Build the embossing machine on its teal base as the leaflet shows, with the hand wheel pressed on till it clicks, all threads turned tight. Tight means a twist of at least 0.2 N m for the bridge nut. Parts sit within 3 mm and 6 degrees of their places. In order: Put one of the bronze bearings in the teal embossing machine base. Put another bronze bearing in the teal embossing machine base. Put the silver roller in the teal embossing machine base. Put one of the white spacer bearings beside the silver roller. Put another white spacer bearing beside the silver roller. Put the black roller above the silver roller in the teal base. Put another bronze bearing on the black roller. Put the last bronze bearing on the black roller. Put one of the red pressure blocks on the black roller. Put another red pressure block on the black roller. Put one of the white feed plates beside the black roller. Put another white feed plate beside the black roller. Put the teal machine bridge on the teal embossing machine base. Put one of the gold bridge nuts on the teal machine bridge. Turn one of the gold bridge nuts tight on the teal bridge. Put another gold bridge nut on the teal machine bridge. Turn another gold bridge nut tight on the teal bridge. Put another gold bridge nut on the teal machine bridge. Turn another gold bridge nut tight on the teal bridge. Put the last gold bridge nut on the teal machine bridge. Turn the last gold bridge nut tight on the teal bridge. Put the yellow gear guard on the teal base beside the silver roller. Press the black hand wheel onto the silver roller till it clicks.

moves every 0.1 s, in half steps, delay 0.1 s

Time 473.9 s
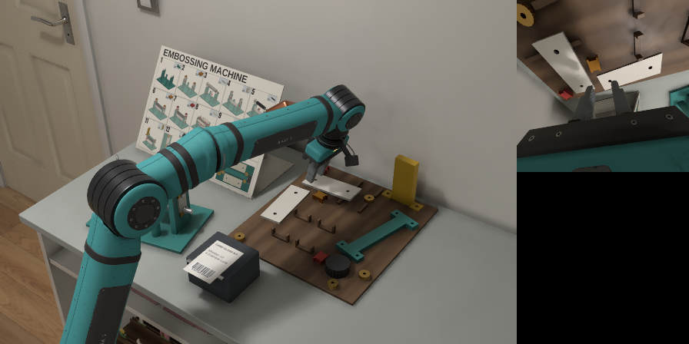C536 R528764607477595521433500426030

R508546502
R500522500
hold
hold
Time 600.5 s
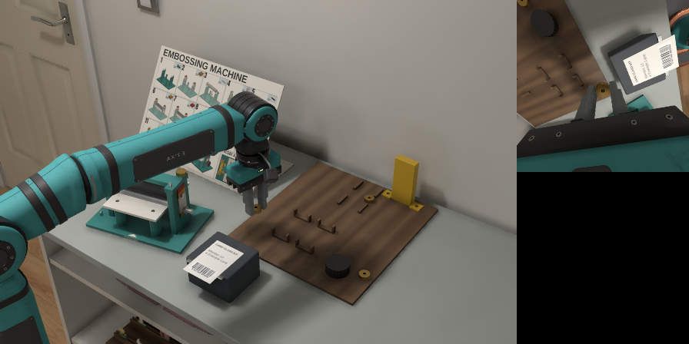C536 R488739551501600500427501432024

R379468563500386502500
R377472563500386502500
R377476565500384502500
R377482565500384502500
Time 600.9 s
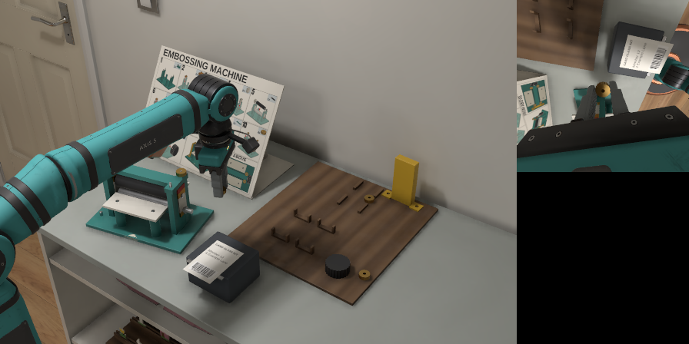C536 R466734563501600500491500400024

R377488565500384502500
R382496562500390502500
R394508554500400502500
R419520541500420502500
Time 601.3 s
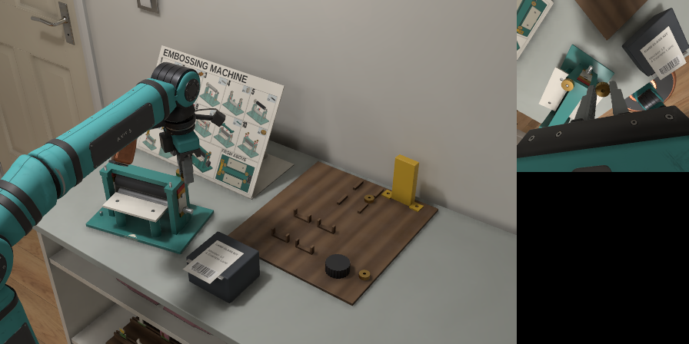C536 R448733573501600500552499414024

R449528526500446502500
R475526513500470502500
hold
hold
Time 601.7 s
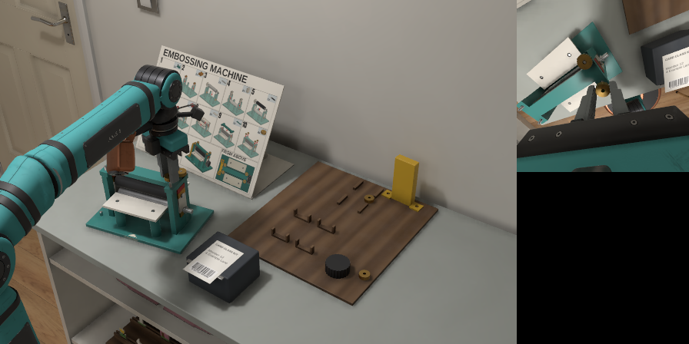C536 R441737577500600499571499429024

hold
hold
R498502498502500500500
R498506498
R498508498
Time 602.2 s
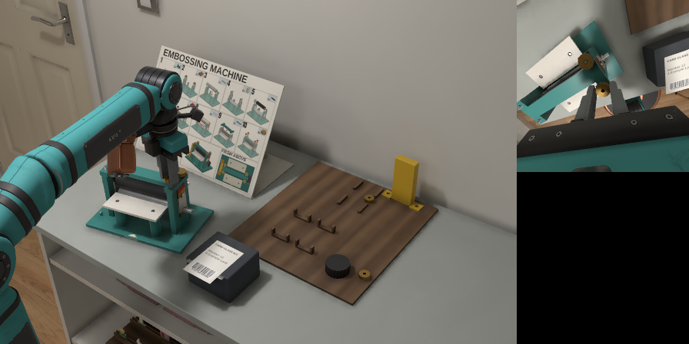C536 R441738577500600500571500430024

R500508498
R500508498
R498508498
R498510498
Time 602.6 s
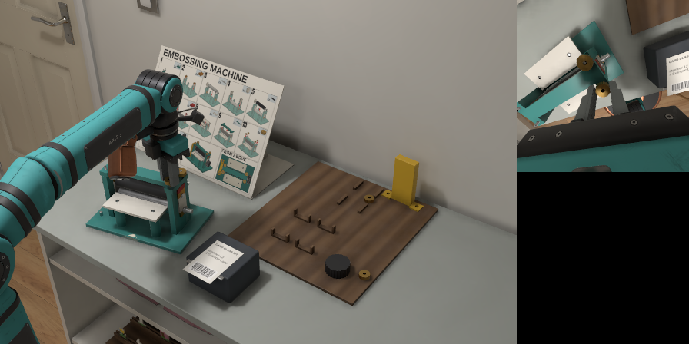C536 R441740577500600500571500430024

R498508498500508500500
R498506498500544500500
R498504498500588500500
R498500498500622500500
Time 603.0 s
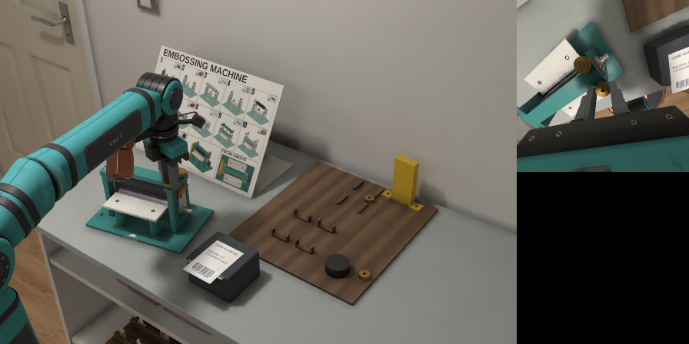C536 R441741577500600500562500422024

R498500498500636500500
R498500498500640500500
R498500498500642500500
R498500498500642500500
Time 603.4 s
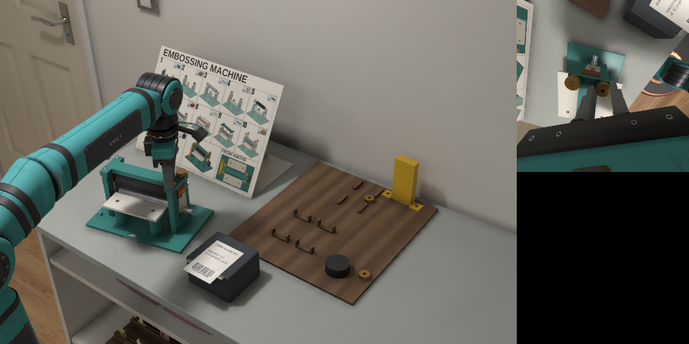C536 R441741577500600500482500402024

R498500498500642500500
R498500498500642498500
R498500498500642498500
R498500498500642498500
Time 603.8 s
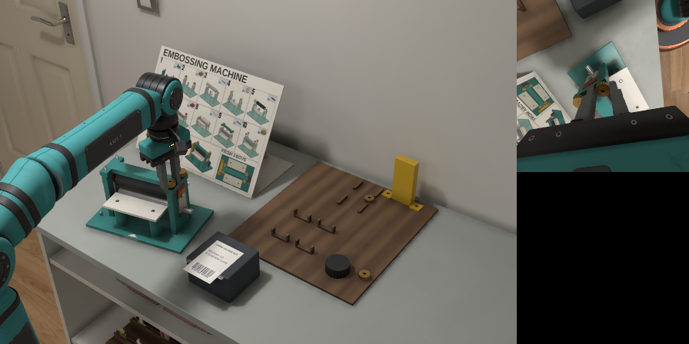C536 R441741577500600499416500445024

R498500498502642498500
R498500498502642498500
R498500498500642498500
R498500498500642498500
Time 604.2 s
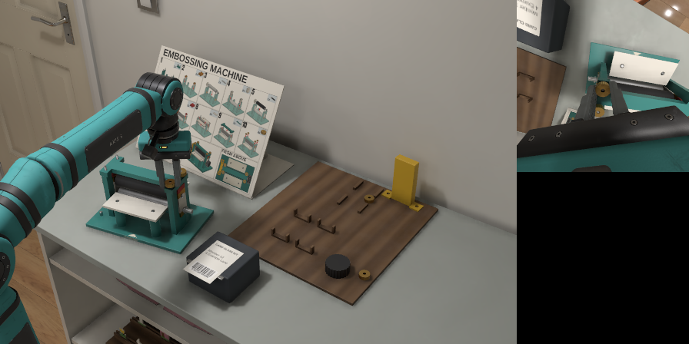C536 R441741577500600500402500522024

R498500498500642498500
R498500498500642498500
R498500498498642498500
R498500498498642500500
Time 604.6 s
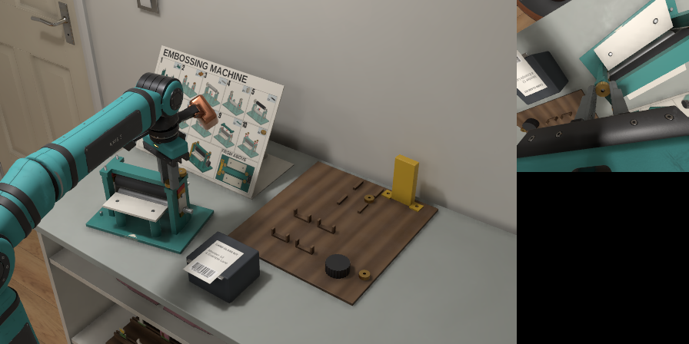C536 R441741577500600500448500586024

R498500498498642500500
R498500498498640500500
R498500498498640500500
R498500498498640500500
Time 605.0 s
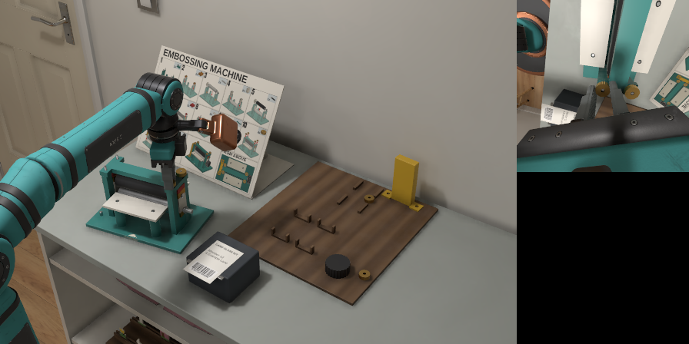C536 R441741577500600500526500597024

R498500498498642500500
R498500498498642500500
R498500498500642500500
R498500498500640500500
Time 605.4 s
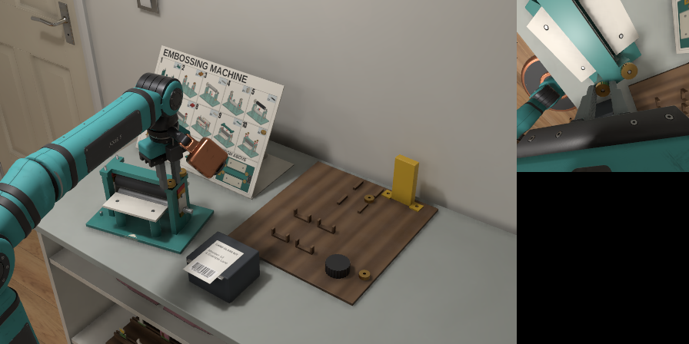C536 R441741577500600500582500557024

R498500498500640500500
R498500498500620502500
R498500498500580502500
hold
